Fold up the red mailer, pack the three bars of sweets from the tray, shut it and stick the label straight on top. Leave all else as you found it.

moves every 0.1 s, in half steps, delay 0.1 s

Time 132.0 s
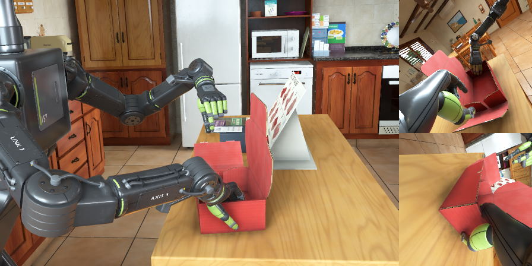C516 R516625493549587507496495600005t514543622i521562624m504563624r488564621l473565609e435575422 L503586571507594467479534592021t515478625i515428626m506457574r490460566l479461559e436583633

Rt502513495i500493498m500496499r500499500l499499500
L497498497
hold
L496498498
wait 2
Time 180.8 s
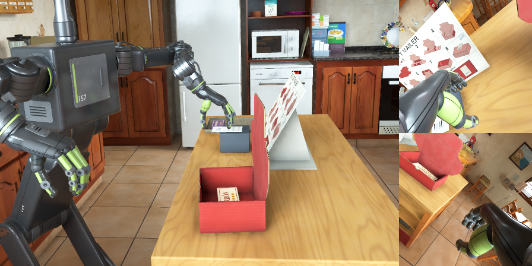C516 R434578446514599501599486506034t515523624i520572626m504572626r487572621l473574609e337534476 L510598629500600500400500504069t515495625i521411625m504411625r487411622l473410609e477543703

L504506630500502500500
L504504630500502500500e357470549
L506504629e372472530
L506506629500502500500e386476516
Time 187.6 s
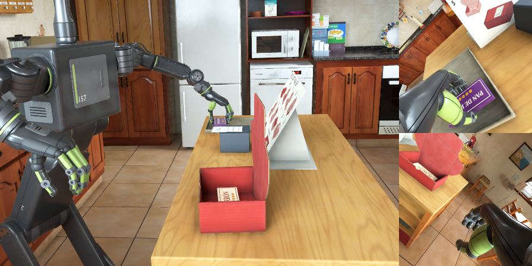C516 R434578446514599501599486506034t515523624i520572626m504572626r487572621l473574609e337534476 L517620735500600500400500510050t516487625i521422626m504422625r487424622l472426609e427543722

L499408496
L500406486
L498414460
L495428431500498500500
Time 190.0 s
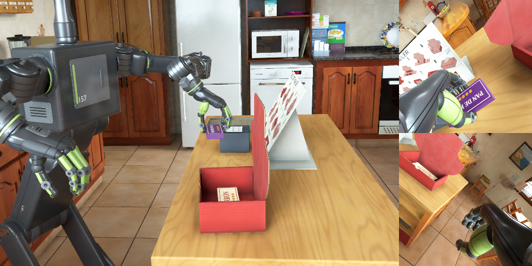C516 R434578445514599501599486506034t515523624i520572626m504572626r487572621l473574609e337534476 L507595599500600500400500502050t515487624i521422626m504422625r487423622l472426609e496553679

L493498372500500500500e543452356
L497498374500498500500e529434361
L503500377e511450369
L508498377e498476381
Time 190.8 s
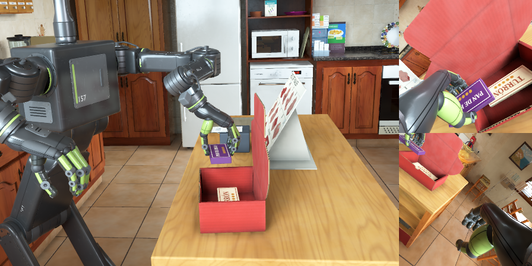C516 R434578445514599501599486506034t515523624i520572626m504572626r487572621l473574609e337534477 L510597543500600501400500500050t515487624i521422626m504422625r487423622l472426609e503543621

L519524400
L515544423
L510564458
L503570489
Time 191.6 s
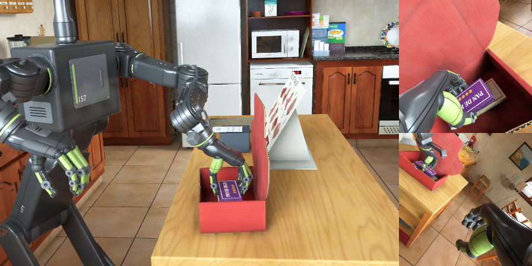C516 R434578446514599501599486506034t515523624i520572626m504572626r487572621l473574609e337534477 L514617522500600500400500501050t515487624i521422626m504422625r487423622l472426609e492555599

L500508503
hold
hold
hold
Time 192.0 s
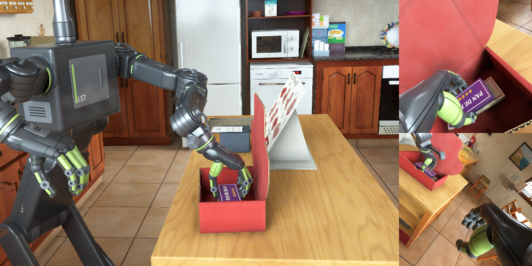C516 R433578445514599501599486506034t515523624i520572626m504572626r487572621l473574609e337534477 L514618522500600500400500501050t515487624i521422626m504423625r487424622l472426609e491559599

L500498503500500500500
hold
Lt501475496i499513498r500503500
hold
L500496503
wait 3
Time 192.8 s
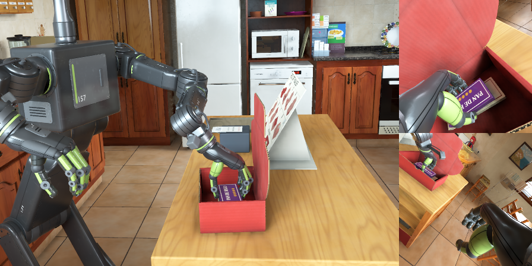C516 R434578445514599501599486506034t515523624i520572626m504572626r487572621l473574609e337534477 L514618522500600500400500501050t515487624i520422626m504423625r487423622l472426609e491559599

L497498503t501482498i500509499m501504499
Lt500495500i500503500m500501500r500501500
Lt500501500i500499500m500499500r500499500l500499500
Lt500503500i500497500m500497500r500496500l500496500
Lt500505500i500495500m500494500r500493500l500493500
Lt500509500i500489500m500489500r500488500l500487500
Lt500506500i500492500m500492500r500491500
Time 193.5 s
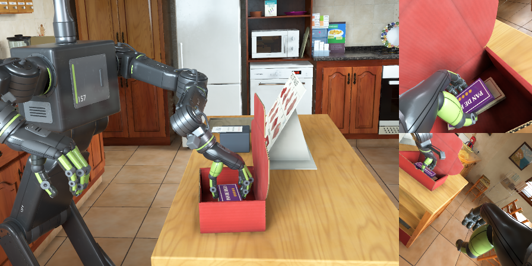C516 R434578445514599501599486506034t515523624i520572626m504572626r487572621l473574609e337534477 L514618522500600500400500501057t515491625i520419626m504419625r487419622l472422609e491559599

Lt500502500
Li501500500l500497499
hold
L500496503r501500500
L498486504
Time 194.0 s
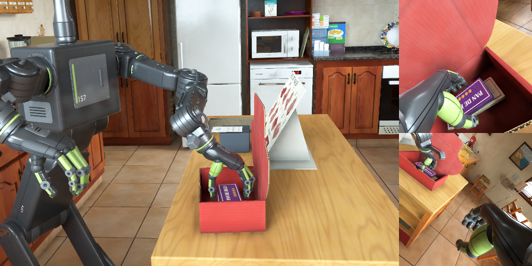C516 R434578445514599501599486506034t515523624i520572626m504572626r487572621l473574609e337534477 L514618522500600500400500501070t515496625i521411626m504411625r487410622l472410609e491559599

L498470504
L498442504
L496418507
L485402516499508499500
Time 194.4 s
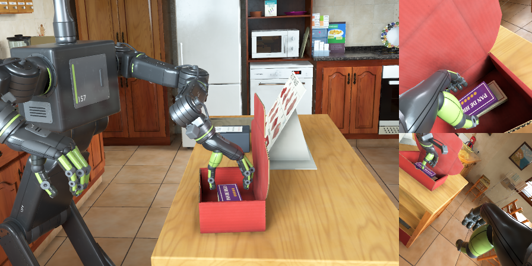C516 R434578445514599501599486506034t515523624i520572626m504572626r487572621l473574609e337534477 L514609522500600500400500501070t515496625i521411626m504411625r488410622l472410609e492556600

L471398530497516494500e527448532
L456404547495524489500e534448553
L446410559493530487500
L440414564493534487500
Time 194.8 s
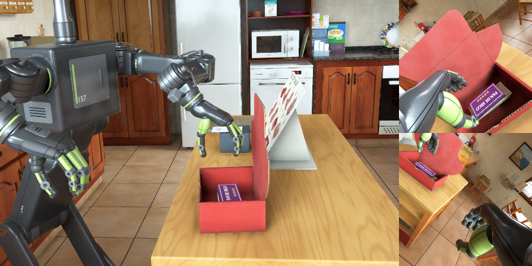C516 R434578445514599501599486506034t515523624i520572626m504572626r487572621l473574609e337534477 L507588529506600496401507514070t515496625i521411626m504411625r488410622l472410609e498545608

L440418562493536487500
L446424556495532489500
L453434549496528490500
L465452536497520491500
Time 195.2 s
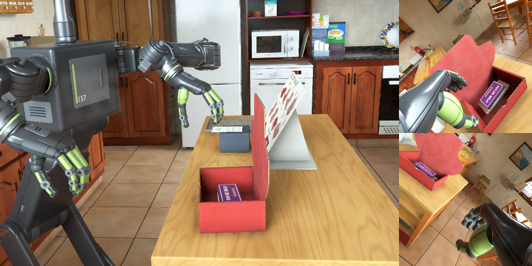C516 R434578446514599501599486506034t515523624i520572626m504572626r487572621l473574609e337534477 L497573540514598489408517535070t515496625i521411626m504411625r488410622l472410609e503538621

L479472522499512496500e502480517
L491486511
hold
hold
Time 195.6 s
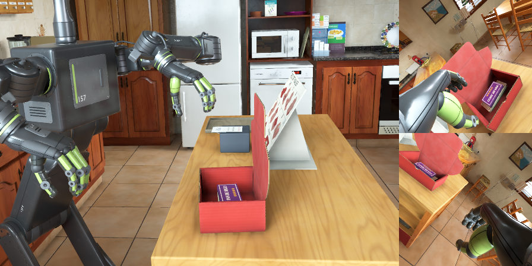C516 R434578445514599501599486506034t515523624i520572626m504572626r487572621l473574609e337534476 L492566545516598486412521544070t515496625i521411626m504411625r488410622l472410609e504534626

hold
hold
L497498506
L496498507
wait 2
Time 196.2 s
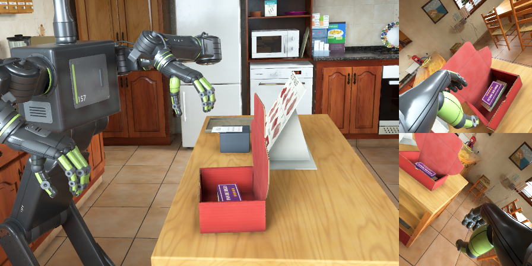C516 R434578445514599501599486506034t515523624i520572626m504572626r487572621l473574609e337534476 L491566545516598486412521544070t515496625i521411626m504411625r488410622l472410609e504534627

hold
B500498502
B500491509
B500482518
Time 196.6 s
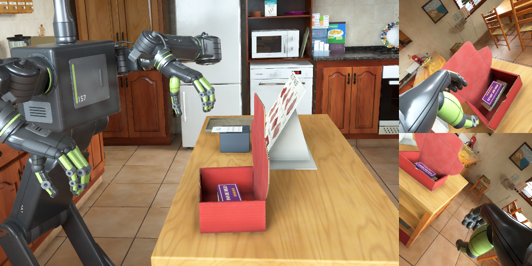C516 R434578445514599501599486506034t515523624i520572626m504572626r487572621l473574609e337534476 L492566545516598486412521543070t515496625i521411626m504411625r488410622l472410609e504534627

B500473528
B501465536
B502457543
B502452548
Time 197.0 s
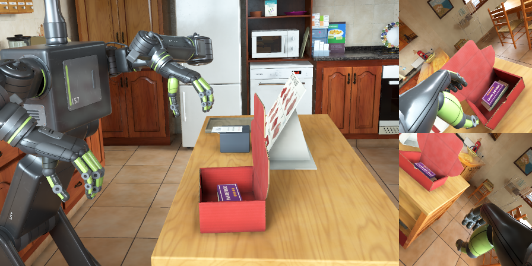C516 R442578438514599502598486515034t515523624i520572626m504572626r487572621l473574609e342534462 L490566543517598488409521535070t515496625i521411626m504411625r488410622l472410609e497534625

B502449552
B502447555
B502446556
B502447554
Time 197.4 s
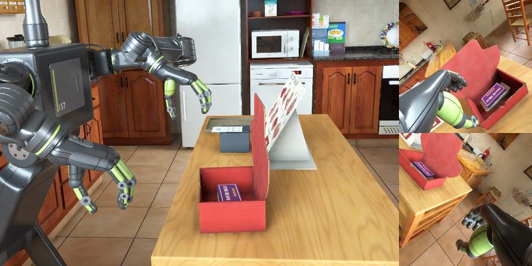C516 R459578427513599505594486531034t515523624i520572626m504572626r487572621l473574609e355534436 L489566538519598491404521520070t515496625i521411626m504411625r488410622l472410609e483534620

B502450551
B502454546
B502461540
B501468533
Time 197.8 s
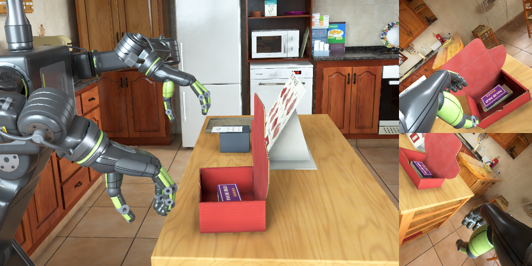C516 R475579418512599507589486544034t515523624i520572626m504572626r487572621l473574609e373534411 L489566533520598494402521506070t515496625i521411626m504411625r488410622l472410609e470534614

B500477524
B500485515
hold
hold
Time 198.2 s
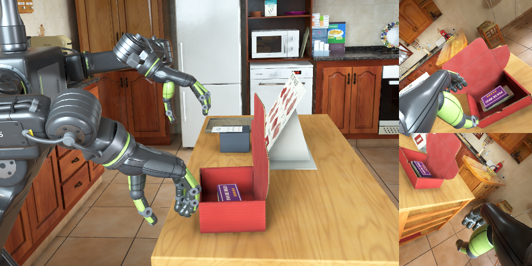C516 R483578416512599508585486550034t515523624i520572626m504572626r487572621l473574609e382534401 L489566531521598495402521499070t515496625i521411626m504411625r488410622l472410609e464534611

R500496506t500498501m500501500r500501500l500501500 Li500499500m500501500l500499500 B500500500
R502498511502500496500t500486501i501512500m500513500r500513500l500513500 L507492502t500489500i500510500m500512500r500511500l500511500
R511500517503500492500t500475500i501524500m500521500r500520501l500522497 L520482495
R523500536506502486500t500469498i500528499m500530500r500529501l500524494 L538468494500500497500t500490500i500510500m500512500r500511499l500510499
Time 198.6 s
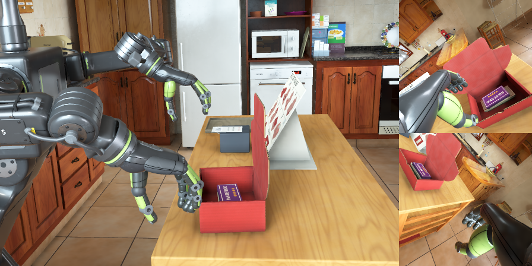C516 R484578418514599508585484550050t515515625i521579626m504580626r487580621l472583610e383534400 L491565532520598495402520499058t515490625i521416626m504418626r488417622l473418610e464534610

R535500561508504479500i500519499m500522499r500522500l500517494 L558456498499502496500t500490500i500512500m500512500r500512500l500510500
R545500581509504472500r500513499l500509496 L575444501497502494500t500491500i500513500m500512500r500512500l500511500
R551498592510504469500i500504499m500504499 L585438503496502493500t500490500i500507500m500506500r500507500l500505500
R552500594511504468500 L588442500t500499499i500503499r500505500l500503500e501474483
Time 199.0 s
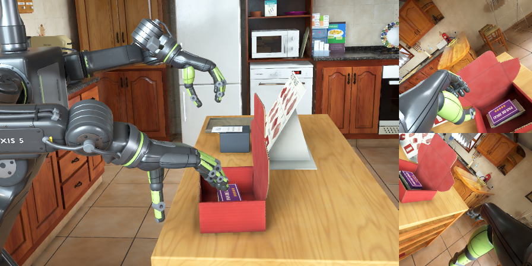C516 R494579432531594513582467546096t515488623i521604625m504605625r487606622l472603603e385535400 L505555531523597494403523500031t515478625i521431626m504433626r488431622l472431609e464530610

R549500588511504468500 L584452499499500496500t500494498i500506498m500503499e502480479
R539500571508502473500 L565470499499500496500t500496500i500503500m500502500e502488482
R527498552506500480500 L544488500t500493499i500503499m500502499l500501500
R518498543505500485500 L534494504t501486497i499506499m500504499
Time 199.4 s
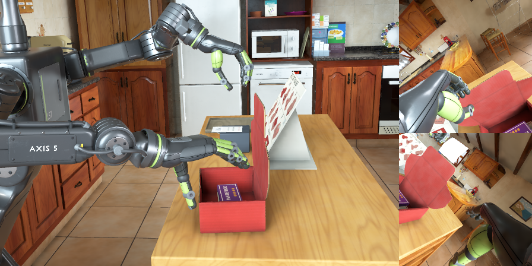C516 R505579448550585518574447542096t515488623i521606624m504606625r487607622l472604602e393540400 L522547530525597493403525500022t515472624i521436625m504435625r488435622l472432609e464526606

R518498543506500486500 L534496504t500498500i500501500m500501500
R524500549505500485500 L532502502t500504502i500497501m500499501
R535500555506502483500e542564513 L527514502t499507502i500496501
R543502558506502480500e547588521 L524524502
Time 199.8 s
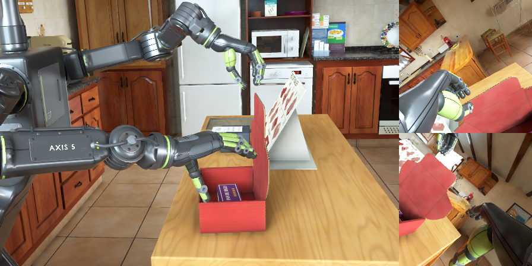C516 R511579458559578521568438539096t515488623i521606624m504606625r487607622l472604602e399546401 L530548530525596493403526500018t515469624i521436625m504436625r488435622l472433609e464527603

R555502550506504483500e553590530 L516532502499500499500
R568496546503502486500 L504540502
R578496539502502490500 L497540503
R580498530500502494500 L498530504
